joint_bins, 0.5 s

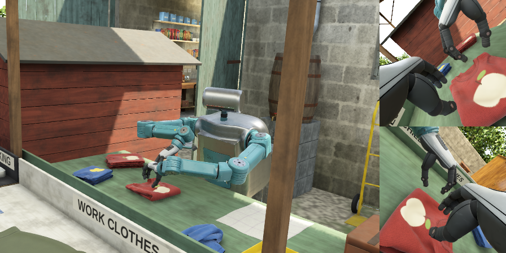R joints 103 20 -84 126 47 -110 102, 493 -50 106, 15 -4 -99, 98 -11 16, 41, tips 15 19 124, 21 75 125, 4 76 125. L joints 91 22 -72 66 127 -59 -65, 600 -16 91, -2 -45 -89, 4 89 -45, 43, tips 15 -18 124, 21 -76 126, 4 -76 126. Torso joints 168. Base. Camera 1670 1322 718, -68 -70 -20, -72 69 6

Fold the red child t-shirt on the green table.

167 71 79 90 177 114 229 111 128 128 128 128 128 128 128 128 128 120 135 133 126 134 121 113 116 128 128 128 128 128 128 128 128 128 128 128 128 128
